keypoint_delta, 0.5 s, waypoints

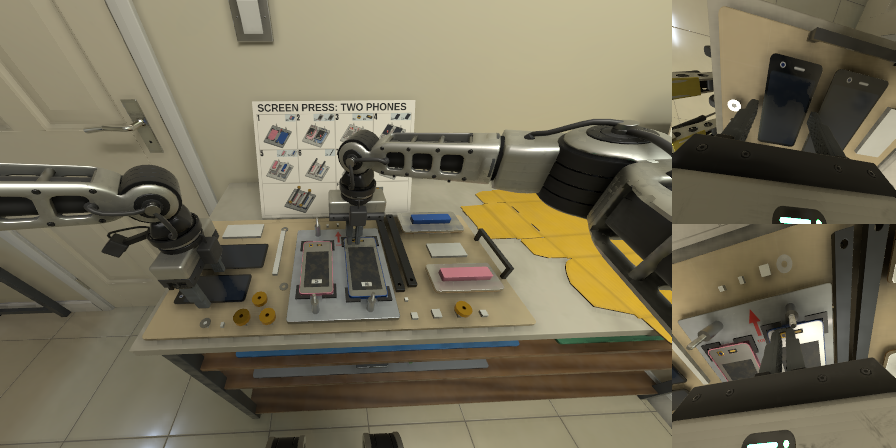R 41 371 369, 0 100 0, 100 0 3, 7. L -243 375 249, 0 100 0, -4 0 100, 69. Base. Camera 1229, 0 66 75, 100 0 0

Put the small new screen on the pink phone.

R500501500496500500505500500 L500507500 B500500500
